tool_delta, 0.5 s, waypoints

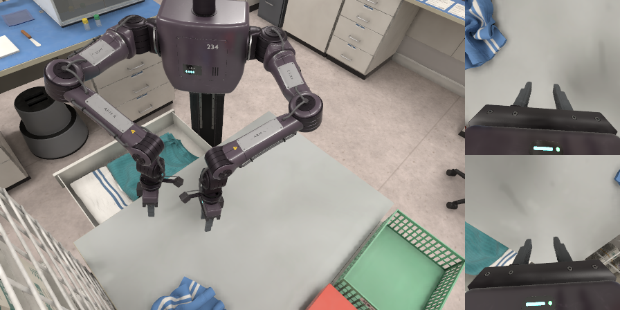R -215 944 485, -10 98 -17, 10 -16 -98, 44. L -26 953 440, -10 96 -25, -30 21 93, 44. Base. Camera 1816, 5 79 61, 100 -7 0

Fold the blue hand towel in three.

R476561506500485469500 L564417536513516436500 B500500500
